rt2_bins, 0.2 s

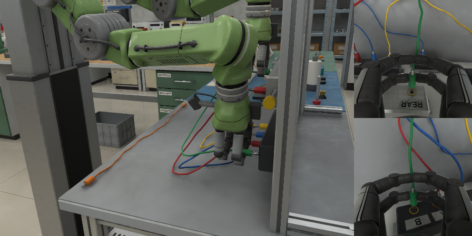R 579 -234 83, -1 26 -97, 2 97 26, 0, tips 18 -5 128, 18 5 128, -18 11 127, -18 -11 129. L 578 -4 202, -1 0 -100, -3 100 0, 0, tips 19 5 128, 18 -4 128, -18 -12 127, -18 11 129. Base. Camera 719 -853 395, -38 86 -33, 92 39 -5

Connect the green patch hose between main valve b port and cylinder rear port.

0 132 128 128 128 128 128 255 128 128 128 128 128 128 128 128 128 128 128 128 132 128 128 128 128 128 254 128 128 128 128 128 128 128 128 128 128 128 128 128 128 128
